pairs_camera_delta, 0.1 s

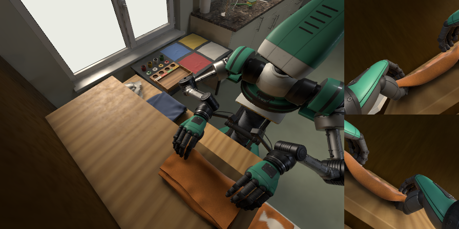R 51 136 536, -35 93 13, -40 -2 -92, 28, tips 15 25 125, 21 68 125, 4 68 125, -12 69 121, -28 71 109. L 178 229 454, -62 73 28, 53 13 84, 29, tips 15 -25 124, 21 -69 125, 4 -68 125, -13 -69 122, -28 -71 109. Base. Camera 949, -6 -58 -81

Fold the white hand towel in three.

R: position x=+1 y=-2 z=+1 grip=-1 thumb thumb_x=+0 thumb_y=+0 thumb_z=+0 index index_x=+0 index_y=+1 index_z=+0 middle middle_x=+0 middle_y=+1 middle_z=+0 ring ring_x=+0 ring_y=+0 ring_z=+0 little little_x=-1 little_y=-1 little_z=+1 | L: position x=+2 y=-1 z=+1 rotation rx=+0.5 ry=-0.1 rz=+0.1 thumb thumb_x=+0 thumb_y=+0 thumb_z=+0 index index_x=+0 index_y=-1 index_z=+0 middle middle_x=+0 middle_y=+0 middle_z=+0 ring ring_x=+0 ring_y=-1 ring_z=+0 little little_x=-1 little_y=+1 little_z=+0
